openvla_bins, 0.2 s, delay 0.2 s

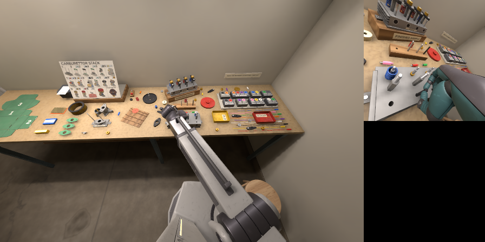R -16 -5 917, -2 60 80, 70 -57 44, 0, tips 18 38 103, 19 56 103, 7 33 70, -7 29 64, -17 31 57. Base. Camera 1678, 0 -58 -82

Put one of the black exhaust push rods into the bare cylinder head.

128 128 128 128 128 128 0 128 128 128 128 128 128 128 128 128 128 128 128 128 128 128 128 128 128
